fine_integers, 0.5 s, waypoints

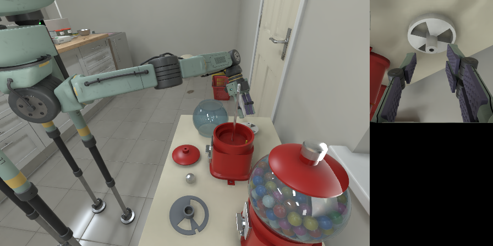R 763 464 85, 41 -31 -86, 60 80 -1, 44. Base. Camera 786 -268 520, -34 75 -57, 93 37 -6
76273,46383,8514,8349,24848,-2378,4380,0,0,0

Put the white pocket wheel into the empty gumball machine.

77900,45278,5291,8357,24829,-2298,4379,9,-21,-1
